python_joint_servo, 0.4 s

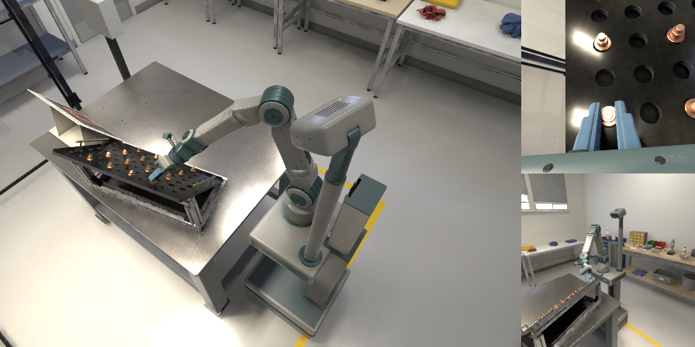R joints -6 14 19 118 86 21 128, 545 303 300, 45 65 -61, 15 -73 -67, 15. Torso joints 590. Base. Camera -199 626 1284, 35 -47 -81, -81 -59 -1
arm.servo_j([-0.101, 0.253, 0.329, 2.055, 1.495, 0.368, 2.235])
arm.gripper.move(0.015)
torso.move(0.590)
base.move(0.000, 0.000, 0.000)

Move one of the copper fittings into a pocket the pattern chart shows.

arm.servo_j([-0.077, 0.278, 0.265, 1.960, 1.281, 0.460, 2.409])
arm.gripper.move(0.000)
